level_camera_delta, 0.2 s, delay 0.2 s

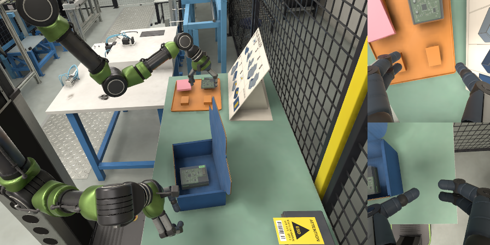R -78 656 380, 50 87 0, 1 0 -100, 30, tips 0 -24 130, 12 23 131, -12 23 131. L 31 679 1101, 6 99 15, 93 0 -36, 99, tips 0 59 146, 12 -58 147, -12 -58 147. Base. Camera 788, -6 64 77, 100 10 0

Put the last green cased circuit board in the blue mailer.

R500500500500500500499t500500499i500501500m500500500 L529522613501471500501t500501500i500500500m500500500 B500500500
